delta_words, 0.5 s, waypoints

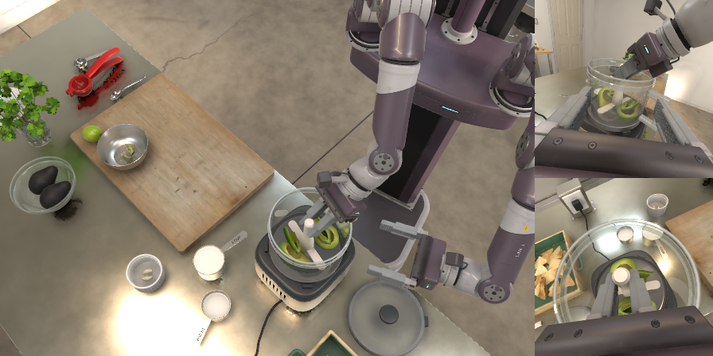R 88 936 404, -59 73 -34, -48 1 87, 21. L 228 927 352, -93 7 36, 36 1 93, 94. Base. Camera 1189, 0 87 49, 100 1 0

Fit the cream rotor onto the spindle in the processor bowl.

R down 5 tipaway 0 close 9 L away 1 tipaway 0 B500500500
